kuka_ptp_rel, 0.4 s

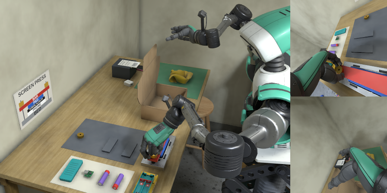R joints 141 51 -104 135 -134 115 -2, 505 -209 359, 95 3 -30, 4 -100 4, 96, tips 15 -12 123, 21 106 124, 4 106 125, -13 107 122, -28 104 102. L joints 120 68 -114 136 55 -93 110, 441 254 59, -1 0 -100, -75 -67 1, 27, tips 15 -25 125, 24 -67 125, 6 -68 126, -9 -40 66, -22 -39 59. Torso joints 190. Base. Camera 210 1113 826, 26 -82 -51, -95 -31 2

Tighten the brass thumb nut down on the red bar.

R: PTP_REL {A1 -0.10, A2 0.09, A3 -0.15, A4 -0.14, A5 -0.17, A6 -0.24, A7 -0.07}
L: PTP_REL {A1 -0.20, A2 -0.60, A3 0.02, A4 -0.30, A5 0.04, A6 -0.54, A7 0.88}
L: GRIP(5.6)
L: SET_thumb({thumb_x 1.3, thumb_y -14.5, thumb_z -4.8})
L: SET_index({index_x -1.0, index_y 5.2, index_z -1.9})
L: SET_middle({middle_x -1.0, middle_y 7.0, middle_z -2.9})
L: SET_ring({ring_x -0.5, ring_y 0.0, ring_z -2.6})
L: SET_little({little_x 0.8, little_y 0.1, little_z -1.4})
